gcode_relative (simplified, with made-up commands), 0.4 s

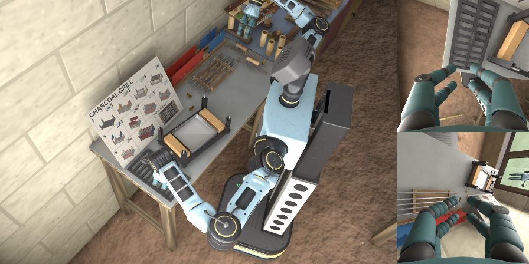R 303 -432 1099, 14 62 -77, 7 77 64, 14, tips 19 -14 131, 19 15 131, -19 15 131, -19 -15 130. L 410 290 952, 4 -20 -98, -13 -97 20, 23, tips 19 20 131, 19 -19 131, -19 -19 131, -19 19 131. Base. Camera 142 840 2157, 15 -54 -83, -95 -31 3

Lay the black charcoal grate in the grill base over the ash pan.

T1 G91 G1 X0.4 Y-0.7 Z-0.4 A0.0 B0.0 C0.0 S14.1
T2 G91 G1 X33.4 Y-43.6 Z-54.3 A8.2 B2.0 C-7.9 S24.0
